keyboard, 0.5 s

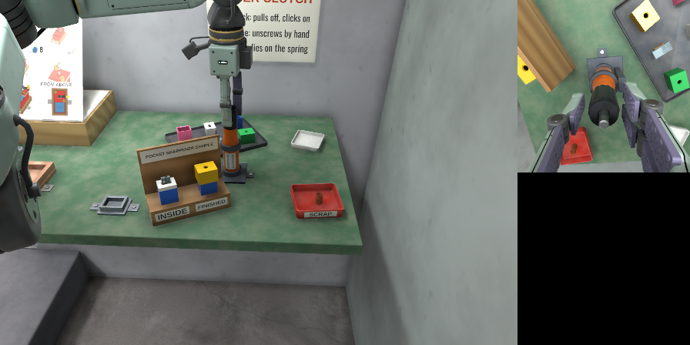R -57 370 741, 0 100 0, 13 0 99, 42. Base. Camera 1290, 1 58 82, 100 -1 0

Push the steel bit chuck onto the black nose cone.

> r45 q11 x7
